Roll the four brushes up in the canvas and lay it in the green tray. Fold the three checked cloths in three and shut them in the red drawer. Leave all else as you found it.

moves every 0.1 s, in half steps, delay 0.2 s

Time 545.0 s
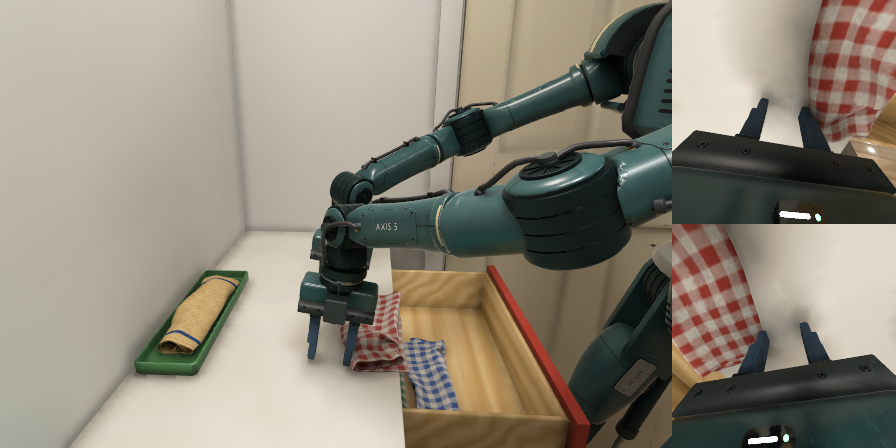C519 R497603445486599501402486511044e565527485 L495603400486599501598514490044e548526342

R510506499 L510504499
R512506499 L510506499
R512506499 L510506499
R510506501 L510504499
R508506501 L510504499
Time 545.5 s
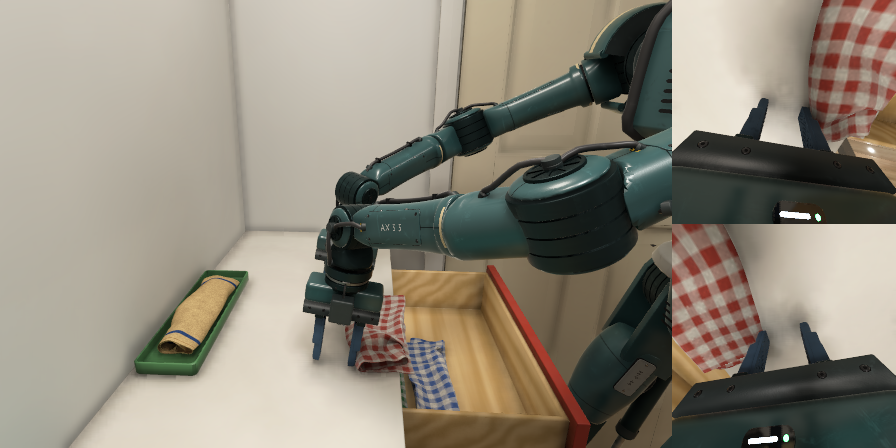C519 R500603445486599501402486511044e565528486 L497603399486599501598514490043e548526340

R506506501
hold
hold
hold
R500492504500500500516 L500492500500500500516
R497478506500498502500 L496480502500498502500
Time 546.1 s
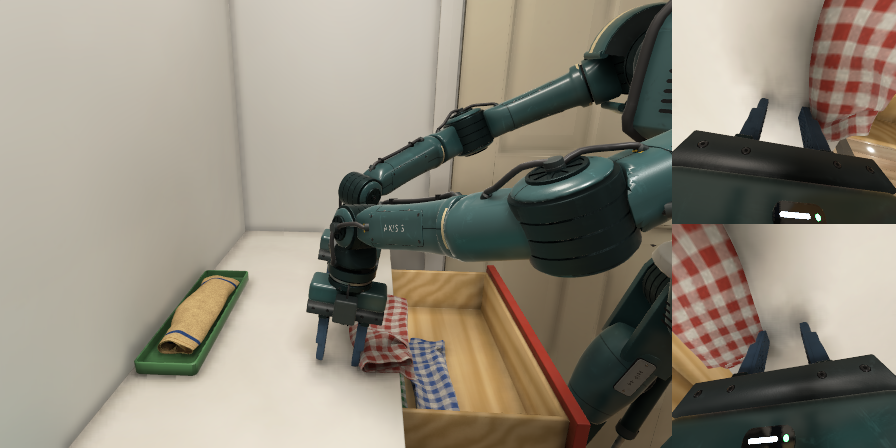C519 R501603445486599501402486511044e566528487 L498603399486599501598514490043e548527340

R491462507502496504500 L487462505502498504500
R493454507501496506500 L489454505501498506500
R503458506501496510500 L500458504503496512500
R514468503502498516500 L514468505502498518500
R526478500502500522500 L528478505502500522500
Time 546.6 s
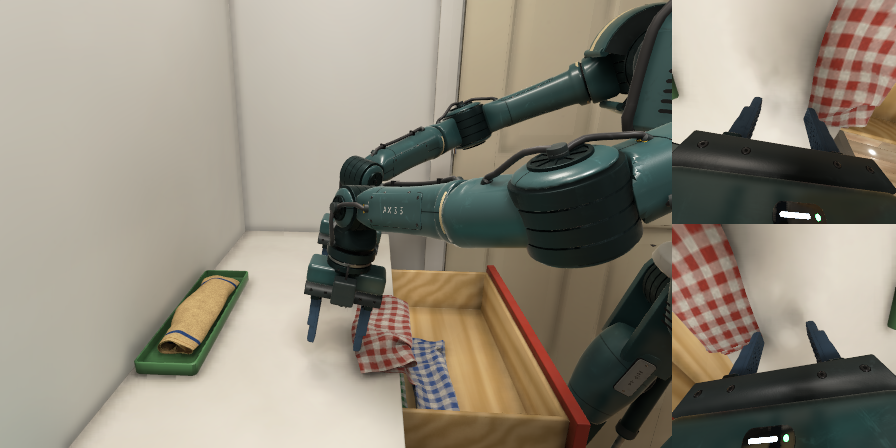C519 R500595447482598502402482508060e566525491 L497595400482598501598518491059e547524338

R535486495502500526500 L534486505502500526500
R539490496503498528500 L540490506502500526500
R541490496503498528500 L540488506502500526500
R541488496502500526500 L540488504502500526500e506504482
R541488494502500526500 L540490506503500526500e505504486
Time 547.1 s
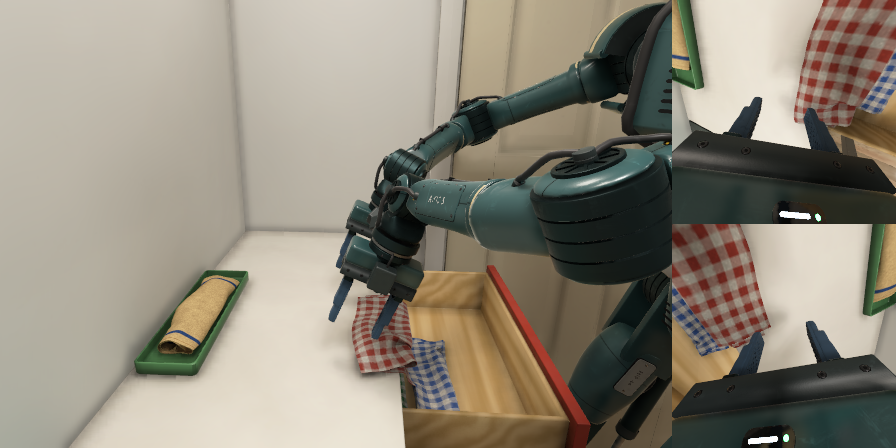C519 R509589446459591504409459507060e573525503 L506589401460592503591540493059e548523329

R541492494503500526500 L540490504503500528500
R539494496503500526500 L542494504502500526500
R539502496501500528500 L540502502502500526500
R537510495501500528500 L538510500502500526500
R539516496503500526500e526526504 L538514498501500528500
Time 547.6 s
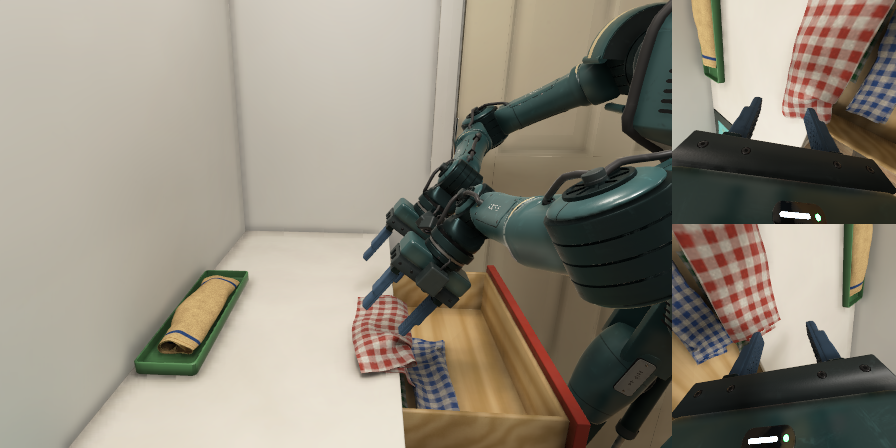C519 R520587445437578505422437506060e581529509 L517587402438578505578563494059e550526326

R539516496503498526500 L539514496501500528500
R537516495503498528500 L537516495502500526500
R535520495503500528500 L534520497502500526500
R526530497502500524500 L526530497502500524500
R518540498502500520500 L520542498502500520500
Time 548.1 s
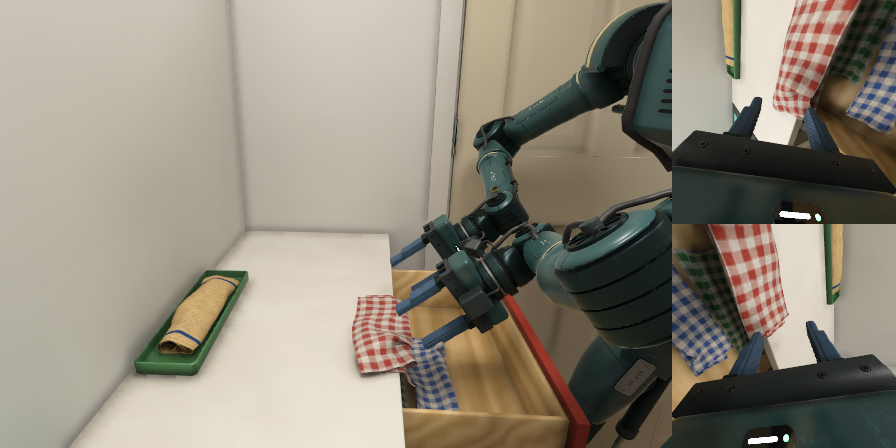C519 R531591444419559507441419504060e590536511 L527591401419559506559581495059e555535327

R506546499502498516500 L506548499502500518500e516528520
R494546499501498514500 L494546501501500514500
R476534504499500508500 L476534504
R465522505 L466524503500502502500
R465508505e483494492 L466510503
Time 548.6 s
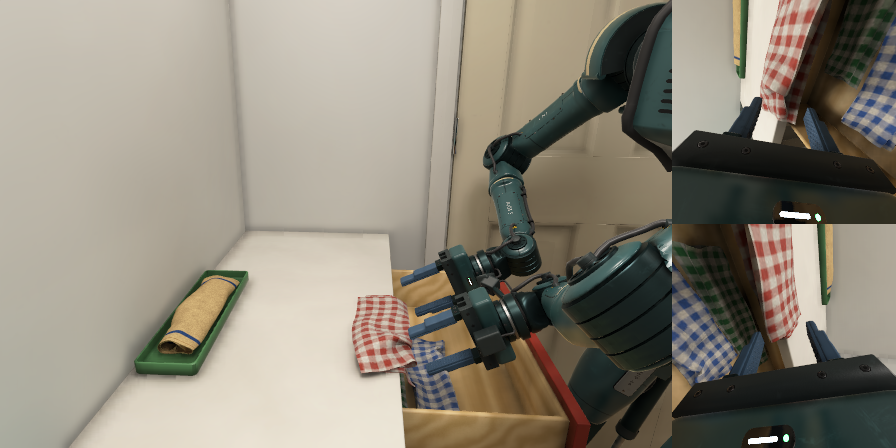C519 R533602444411544507456410503060e595545506 L529602401411544507544590497059e560543332

R474502503 L474502502
R486500501 L486500501
L496500500
hold
hold
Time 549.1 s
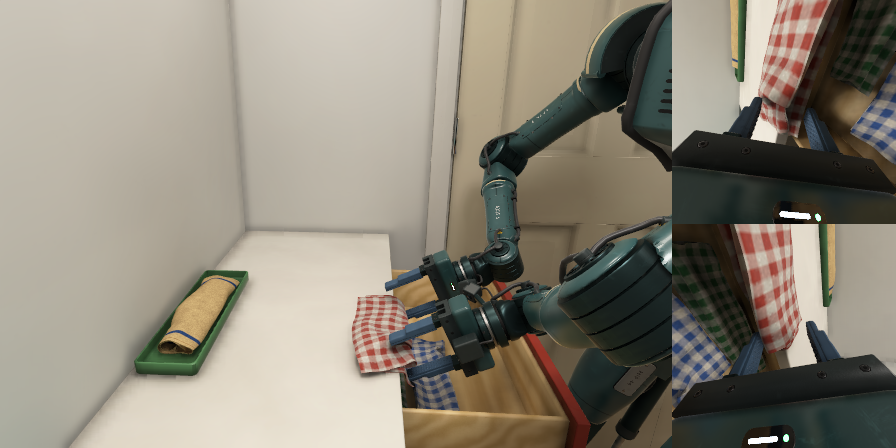C519 R526604444411544507456410503060e592545504 L523604402410544508544590497059e559543333

R500500502
L498500500
R498502502 L496502500
R494502501 L492500501
R490500499 L492498501
R492494499 L492494501
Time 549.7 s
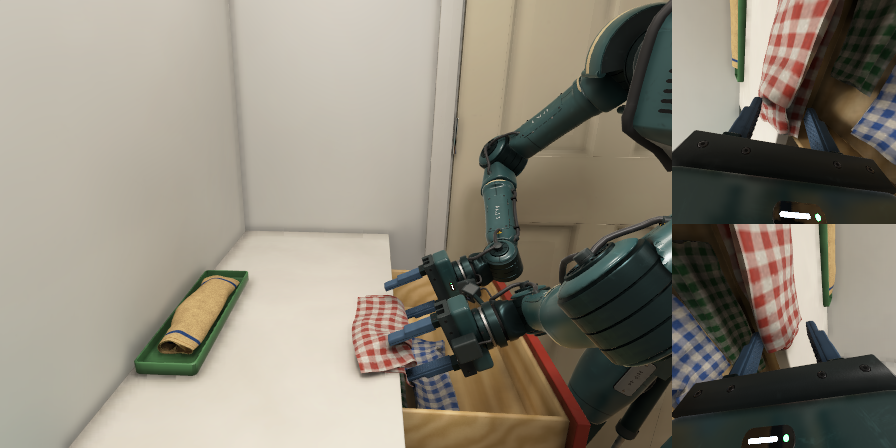C519 R526604445411544507456410503060e592545504 L522604402410544507544590497059e559543333

R496488500 L494488501
R498484502 L496482502
R498482502 L498482500
R496482500 L498484500
R496482500 L498484500
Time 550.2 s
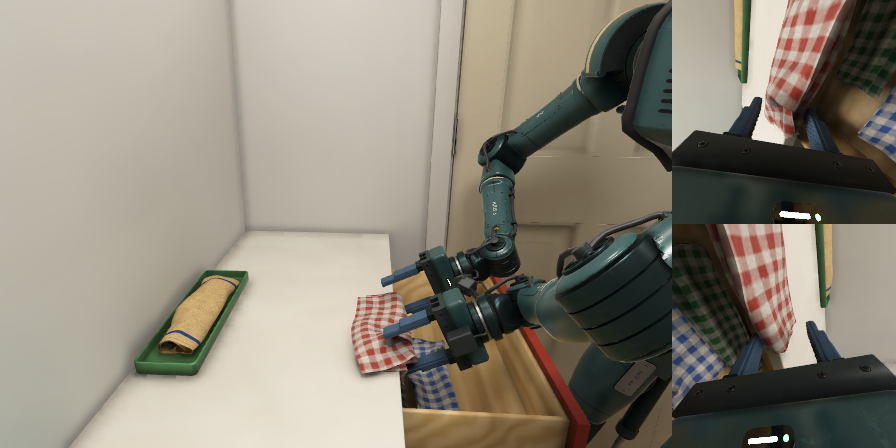C519 R524602445411544507456410503060e591544505 L520601402410544507544590497059e558542333

R496484500 L498486500
R496488502 L498490500
hold
L500498500
hold
